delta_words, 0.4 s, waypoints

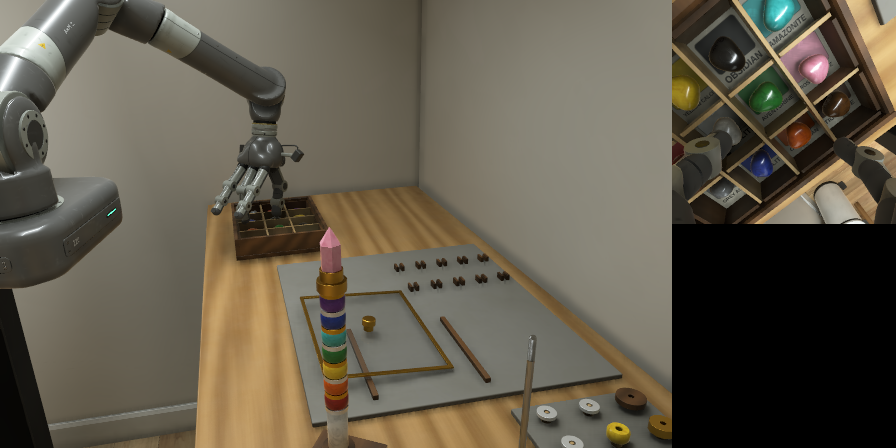R -190 417 1237, -9 98 -17, -47 -20 -86, 100, tips 0 -63 176, 30 123 159, 0 60 178, -30 125 156. Base. Camera 486, -1 35 94, 100 3 0

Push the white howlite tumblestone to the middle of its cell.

R down 1 near 1 tipnear 1 close 3t500503500i500502498m500500500r500501500 B500500500
